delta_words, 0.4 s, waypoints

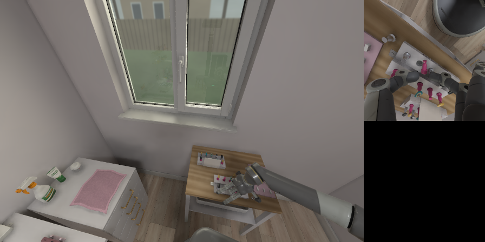R 354 834 344, -2 99 15, -92 4 -38, 20, tips 0 -23 158, 30 122 160, 0 20 160, -30 124 158. Base. Camera 891, 0 62 79, 100 0 0

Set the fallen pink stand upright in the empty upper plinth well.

R down 41 tipnear 2 cw 2t500500500i500504496m500500500r500501499 B500500500
